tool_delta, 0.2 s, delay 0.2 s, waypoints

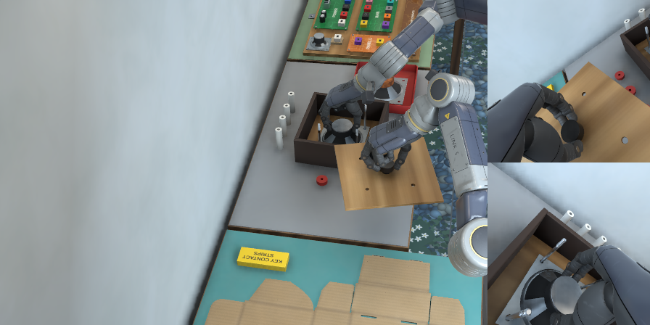R 126 1234 1458, 1 100 -1, -95 1 32, 47, tips 15 13 124, 24 76 125, 6 76 125, -10 42 56, -22 42 51. L 195 1097 1162, 0 100 0, 99 0 -17, 24, tips 15 -27 124, 23 -66 125, 7 -66 125, -11 -43 56, -22 -42 51. Base. Camera 1288, -7 67 74, 100 10 0

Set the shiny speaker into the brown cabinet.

R500500499500500501487t500502500i500499500m500499500r500500500l501500501 L500500500500500500485t502478493i499512497m500510496r500500500l500500500 B500500500
